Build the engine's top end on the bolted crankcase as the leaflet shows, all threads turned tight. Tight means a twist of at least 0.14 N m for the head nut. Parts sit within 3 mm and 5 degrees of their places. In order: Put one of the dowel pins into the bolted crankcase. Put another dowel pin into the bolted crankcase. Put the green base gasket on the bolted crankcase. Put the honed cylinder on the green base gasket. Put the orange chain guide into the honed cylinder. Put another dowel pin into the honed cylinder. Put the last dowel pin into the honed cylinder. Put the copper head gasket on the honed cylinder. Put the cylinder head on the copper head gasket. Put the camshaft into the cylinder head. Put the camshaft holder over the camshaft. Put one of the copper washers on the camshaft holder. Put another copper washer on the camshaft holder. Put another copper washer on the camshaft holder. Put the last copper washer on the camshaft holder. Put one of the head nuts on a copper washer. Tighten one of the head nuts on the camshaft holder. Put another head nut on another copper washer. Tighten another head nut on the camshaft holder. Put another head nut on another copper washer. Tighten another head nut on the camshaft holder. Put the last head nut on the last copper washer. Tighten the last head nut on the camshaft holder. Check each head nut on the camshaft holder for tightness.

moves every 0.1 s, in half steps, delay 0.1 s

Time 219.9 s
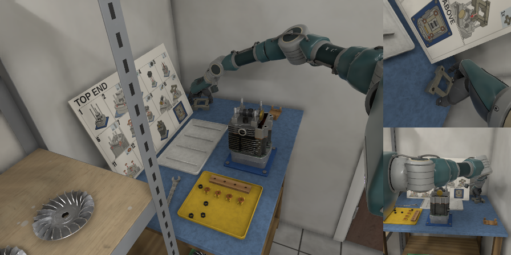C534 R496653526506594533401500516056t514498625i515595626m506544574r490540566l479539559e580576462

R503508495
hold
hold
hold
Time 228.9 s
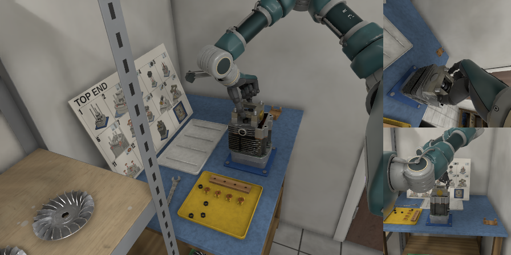C534 R534610431531594485544500590040t515509624i515583625m506545563r490543556l478542550e575531448

Rt501517499i501483499
R502502497t500506500i500494500
Rt500501500i501500500
Rt501500500i501500500
Rt501500500i500501500
Rt500499500i500501500
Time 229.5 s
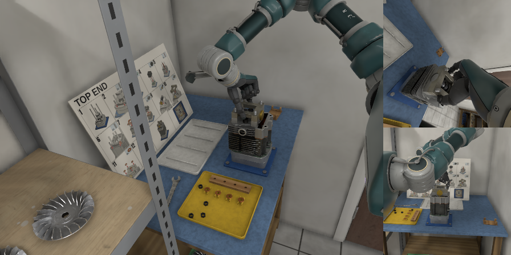C534 R534610431531594485544500590045t515505624i516586625m506545563r490543556l478542550e575532448

Rt500496500i500506500m500500502r500499501l500499501
Rt500490500i500512500m500499506r500499502l501497503
Ri500509500r500498506l500499504
Rt501496500m500500506r500499504l501499506
R499494497m500500506r500497504l500499505
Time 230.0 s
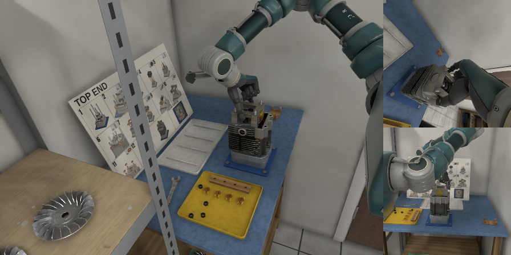C534 R534610431531594485544500590056t515498624i515595625m506544567r490542557l478540552e575532448

R499474497r500499505l500500503
R499454497t500501500l500500502
R502450497m500500501r500501503
R502462497
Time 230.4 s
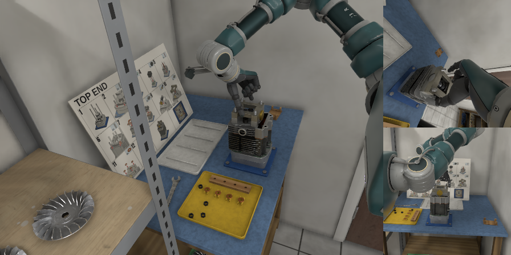C534 R533607431531594485544500590058t515497624i515597625m506544573r490540564l478540558e577530448

R501478498r500500501l501500501
R499490497
Rl500499501
hold
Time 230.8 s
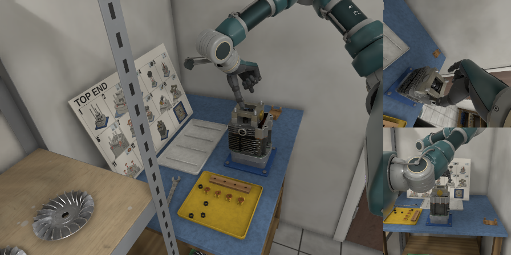C534 R534600431531594485544500590058t515498625i515597625m506544574r490540566l479540559e578528447

hold
R501498498
R499498502 B499500500
R497498505 B497501500
R496500507 B494503500
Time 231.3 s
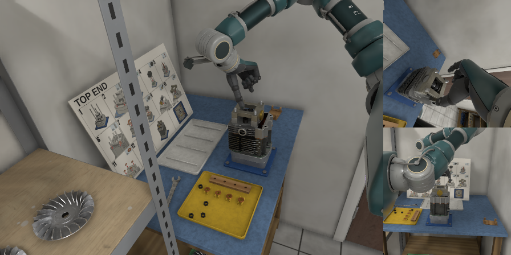C534 R533600432531594485544500590058t515498625i515597625m506544574r490540566l478539560e578528447

R493500507 B493504500
R491498511 B491505500
R487498516 B490505500
R488500518 B489506500
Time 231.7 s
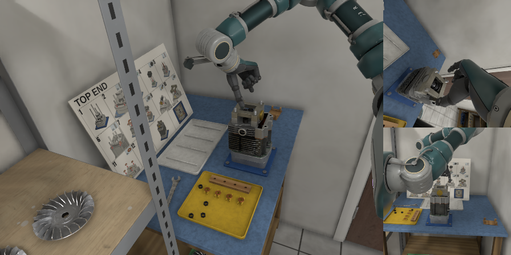C534 R534600432531594485544500590058t515498625i515597625m506544574r490540566l478539560e580528445

R487500520 B488507500
R484500521 B487507500
R484498521 B487507500
R484498523 B486507500
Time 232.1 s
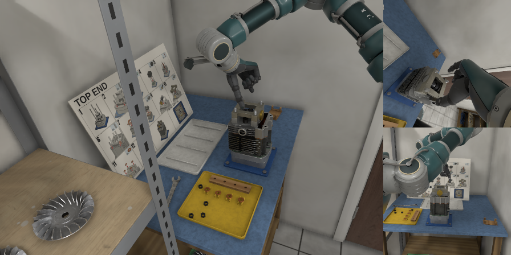C534 R534600431531594485544500590058t515498625i515597625m506544574r490540566l478539560e582530441

R483500525e491502496 B486508500
R483500522 B486508500
R483498522 B486508500
R483500522 B486508500
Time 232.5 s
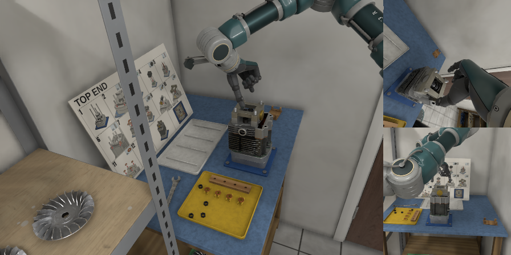C534 R534600432531594485544500590058t515498625i515597625m506544574r490540566l478539560e584530435

R486500522 B486507500
R487498520 B487506500
R488498518 B489506500
R487500516 B490506500
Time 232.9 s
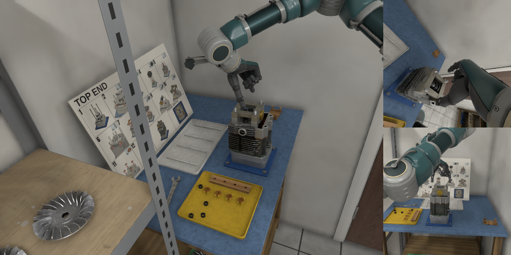C534 R534600432531594485544500590058t515498625i515597625m506544574r490540566l478539560e587532429

R488500511 B491505500
R492498509 B493504500
R496498509 B495503500
R497500505 B496502500
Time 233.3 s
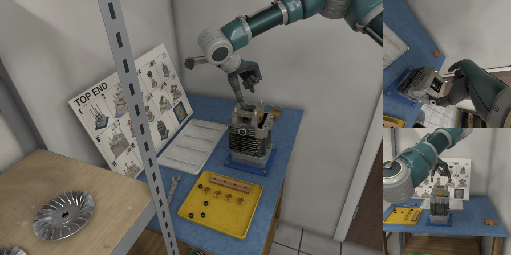C534 R534600431531594485544500590058t515498625i515597625m506544574r490540566l478539560e587533426

R499500502
hold
hold
hold
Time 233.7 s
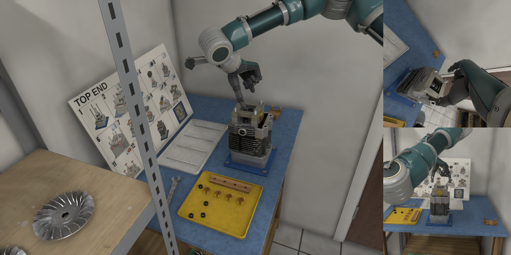C534 R534600432531594485544500590058t515498625i515597625m506544574r490540566l478539560e588533425

R501498496
hold
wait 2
R512492479501486503500t500504500i500495500
R518486459501468506500t500510500i500490500
